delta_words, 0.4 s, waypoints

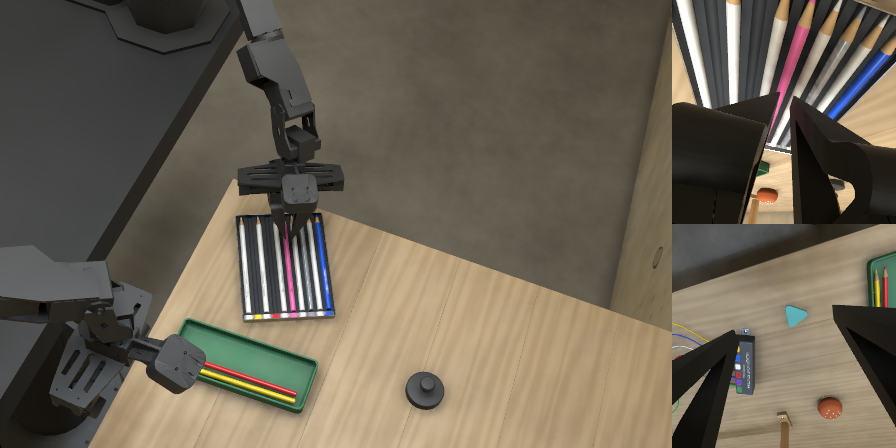R -153 1020 480, -3 100 -2, 36 3 93, 66. L 58 1171 811, 5 93 -37, 99 0 13, 9. Camera 1212, 9 81 58, 99 -11 0

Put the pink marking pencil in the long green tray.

R right 0 tipaway 0 L down 5 away 1 cw 1
